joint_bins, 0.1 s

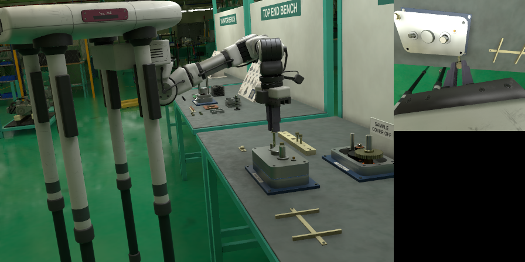R joints 17 108 84 109 71 89 -119, 366 -440 1017, 0 0 -100, -14 -99 0, 12. Torso joints 638. Base. Camera -461 -1304 1309, 53 82 -23, 83 -56 -9

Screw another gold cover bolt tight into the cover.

130 126 134 129 132 124 125 1 128 128 128 128
